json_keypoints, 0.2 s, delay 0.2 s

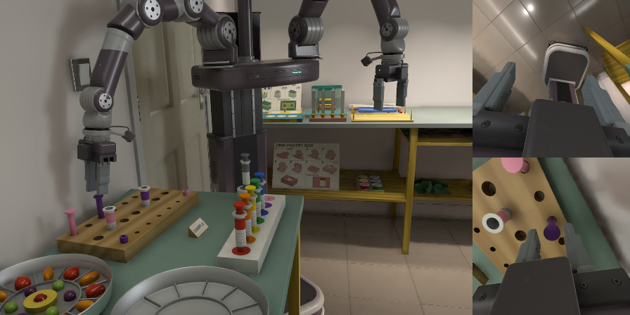R 234 -661 115, 4 -14 -99, -93 -37 1, 35. L 436 203 251, 0 0 -100, 0 -100 0, 94. Base. Camera 1252 -848 450, -83 49 -27, 52 85 -5
{"right": {"points": [228.9, -643.7, 233.3, 259.9, -651.0, 114.4, 208.4, -671.2, 115.0]}, "left": {"points": [436.2, 203.3, 371.0, 436.0, 146.4, 251.0, 436.0, 260.4, 251.0]}, "base": [0.0, 0.0, 0.000]}

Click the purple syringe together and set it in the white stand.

{"right": {"points": [228.9, -643.6, 215.8, 259.9, -650.9, 96.9, 208.4, -671.1, 97.5]}, "left": {"points": [436.1, 203.2, 371.1, 435.8, 146.2, 251.1, 435.8, 260.2, 251.1]}, "base": [0.0, -0.1, 0.000]}
